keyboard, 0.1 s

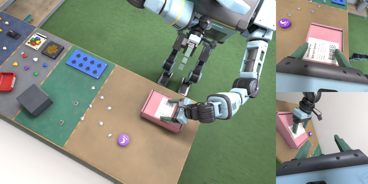R 229 722 441, -43 24 -87, -11 -97 -21, 80. L 187 911 295, -65 70 29, 44 4 90, 89. Base. Camera 1003, 4 92 39, 100 -5 0

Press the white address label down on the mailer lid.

-
